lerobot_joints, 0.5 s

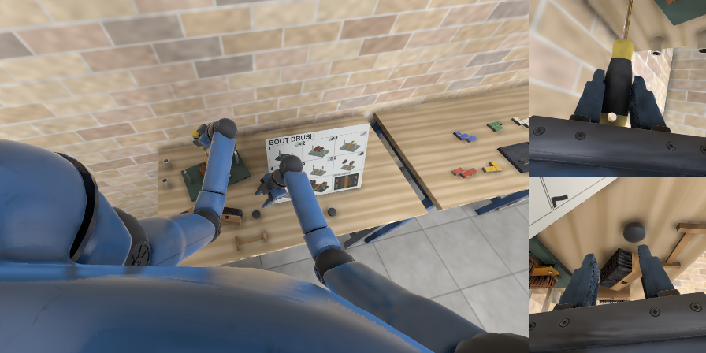R joints -33 20 75 26 -94 -100, 434 132 97, -22 38 -90, -71 -69 -12, 48. L joints 9 17 90 -43 -85 68, 573 443 197, 20 71 -67, -98 19 -9, 32. Torso joints 815. Base. Head 17 59. Camera 95 20 875, 49 15 -86, 29 -96 0
{"right_j1.pos": -33.1, "right_j2.pos": 20.4, "right_j3.pos": 75.4, "right_j4.pos": 26.3, "right_j5.pos": -94.1, "right_j6.pos": -100.4, "right_grip.pos": 52, "left_j1.pos": 8.7, "left_j2.pos": 16.6, "left_j3.pos": 90.2, "left_j4.pos": -42.6, "left_j5.pos": -84.5, "left_j6.pos": 68.1, "left_grip.pos": 35, "t1.pos": 814.9, "forward.pos": 0.0, "left.pos": 0.0, "turn_left.pos": 0.0, "pan.pos": 16.7, "tilt.pos": 59.4}

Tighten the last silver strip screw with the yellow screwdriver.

{"right_j1.pos": -33.1, "right_j2.pos": 20.7, "right_j3.pos": 74.9, "right_j4.pos": 26.3, "right_j5.pos": -93.9, "right_j6.pos": -100.5, "right_grip.pos": 52, "left_j1.pos": 8.6, "left_j2.pos": 16.6, "left_j3.pos": 88.3, "left_j4.pos": -43.1, "left_j5.pos": -83.2, "left_j6.pos": 69.3, "left_grip.pos": 0, "t1.pos": 814.8, "forward.pos": 0.0, "left.pos": 0.1, "turn_left.pos": 0.0, "pan.pos": 16.7, "tilt.pos": 59.4}
